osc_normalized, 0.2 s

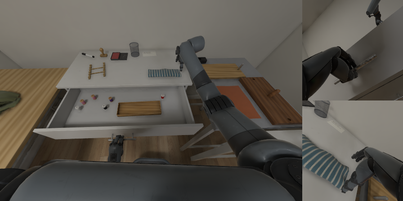R 775 -187 942, 0 0 -100, 100 7 1, 92, tips 17 -8 123, 29 101 125, 6 101 125, -13 40 67. L 279 188 756, 82 5 -57, -57 -5 -82, 9, tips 16 -30 123, 24 -56 123, 6 -55 123, -14 -43 57. Base. Head 2 55. Camera 123 3 1399, 57 2 -82, 3 -100 0

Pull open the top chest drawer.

[0.000, 0.000, 0.000, 0.000, 0.000, 0.000, -0.92, 0.000, 0.000, 0.000, 0.000, 0.000, 0.000, 0.000, 0.000, 0.000, 0.000, 0.000, 0.000, 0.000, 0.000, 0.000, 0.000, 0.000, 0.000, 0.35, 0.005, 0.069, -0.001, 0.002, -0.055, 0.001, 0.000, -0.064, 0.002, 0.000, 0.000, 0.013, 0.000, 0.000, 0.000, 0.000, 0.000]
